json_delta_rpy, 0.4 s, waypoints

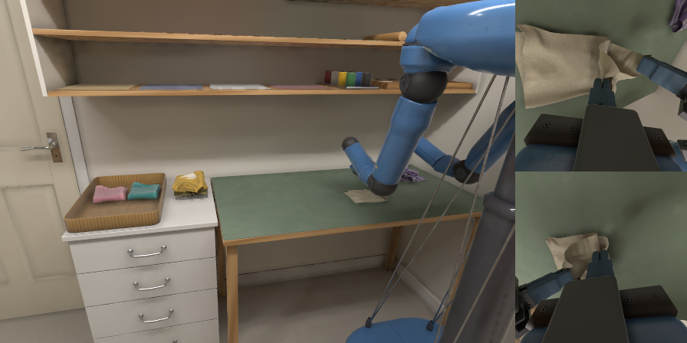R 535 -58 93, 11 23 -97, 0 -97 -24, 2. L 498 31 85, -1 -58 -81, -2 -81 58, 2. Base. Camera -646 844 620, 91 -20 -36, -21 -98 2

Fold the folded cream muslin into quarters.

{"right": {"position": {"x": 0.3, "y": 26.3, "z": 4.2}, "rotation": {"roll": -1.1, "pitch": -1.2, "yaw": 0.0}, "grip": 0.03}, "left": {"position": {"x": 0.1, "y": 27.4, "z": -16.4}, "rotation": {"roll": 0.0, "pitch": 0.0, "yaw": 0.1}, "grip": 0.00}, "base": {"forward": 0.1, "left": 0.0, "turn_left": 0.0}}
